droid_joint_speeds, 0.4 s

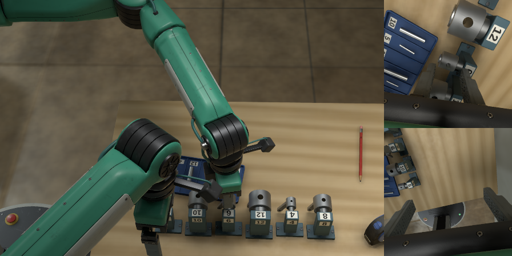R joints 105 39 -92 95 -78 97 -124, 607 -195 321, 0 0 -100, 0 -100 0, 110. L joints 90 9 -106 66 -84 75 -109, 695 11 98, 1 0 -100, 27 -96 0, 40. Torso joints 641. Camera 761 -628 1137, -13 61 -78, 99 14 -5

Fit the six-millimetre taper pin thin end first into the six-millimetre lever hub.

[0.00, 0.00, 0.00, 0.00, 0.00, 0.00, 0.00, 0.00, 0.21, 0.04, 0.11, 0.07, 0.10, 0.22, 0.01, 0.37, 0.000]
